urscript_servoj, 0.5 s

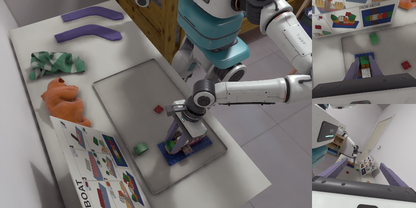R joints 21 26 34 125 -63 98 -47, 346 -195 396, 21 97 -7, 91 -17 38, 128. L joints 66 81 -81 116 -113 62 39, 451 391 69, 34 0 -94, -1 -100 0, 37. Torso joints 337. Base. Camera 668 667 814, -28 -50 -82, -88 48 0
servoj([0.3610, 0.4451, 0.5862, 2.1808, -1.0931, 1.7113, -0.8163]) # right
rq_move(0) # right
servoj([1.1551, 1.4156, -1.4208, 2.0186, -1.9666, 1.0846, 0.6800]) # left
rq_move(180) # left
set_torso([0.337])
set_base([0.000, 0.000, 0.0000])

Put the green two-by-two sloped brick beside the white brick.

servoj([1.3495, 1.1932, -1.4648, 1.7215, -1.6920, 1.4513, 0.5169]) # left
set_base([0.000, 0.000, -0.0001])
